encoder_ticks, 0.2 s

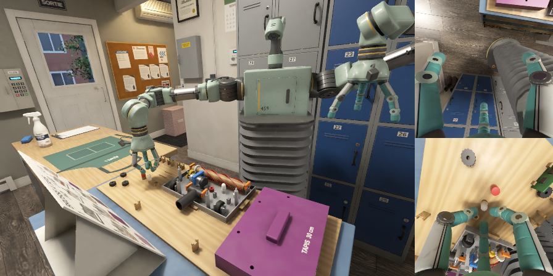R joints 77 82 -80 102 -125 105 11, 392 -510 77, 0 1 -100, -91 42 1, 25, tips 0 -21 147, 17 10 147, -18 10 147. L joints 127 52 -97 127 -97 115 -41, 343 223 288, 0 0 -100, 21 -98 0, 142, tips 0 82 147, 71 -41 147, -71 -41 147. Torso joints 369. Base. Camera 1006 -73 445, -91 -25 -34, -24 97 -7
2921,2985,1138,3206,625,3246,2173,25,0,-21,147,17,10,147,-18,10,147,3489,2635,945,3492,940,3361,1580,142,0,82,147,71,-41,147,-71,-41,147,369,0,0,2048

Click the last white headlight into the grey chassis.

2916,2986,1137,3207,624,3237,2179,25,0,-21,147,18,10,147,-18,10,147,3490,2636,945,3493,941,3361,1580,142,0,82,147,71,-41,147,-71,-41,147,369,0,0,2048
